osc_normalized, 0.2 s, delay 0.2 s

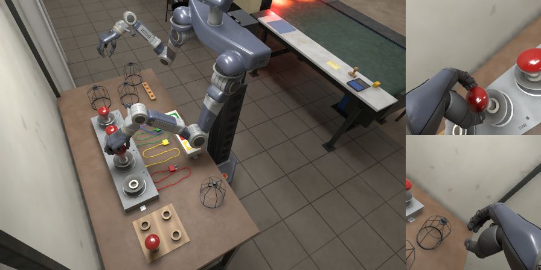R 452 -429 278, 34 5 -94, 93 14 34, 20, tips 15 29 124, 24 65 126, 7 64 125, -10 40 66, -21 39 59. L 576 147 169, 0 0 -100, -99 10 0, 50, tips 15 -14 124, 24 -79 125, 7 -79 125, -10 -43 56, -22 -42 51. Base. Camera 610 877 1117, -34 -52 -78, -88 48 6

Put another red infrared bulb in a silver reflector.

[0.000, 0.000, 0.000, 0.000, 0.000, 0.000, 0.57, 0.000, 0.000, 0.000, 0.000, 0.000, 0.000, 0.000, 0.000, 0.000, 0.000, 0.000, 0.000, 0.000, 0.000, 0.000, 0.001, 0.000, -0.051, 0.000, 0.000, 0.000, 0.26, 0.000, 0.000, 0.000, 0.000, 0.000, 0.000, 0.000, 0.000, 0.000, 0.000, 0.000, 0.000, 0.000, 0.000, 0.000, 0.000, 0.000, 0.000]
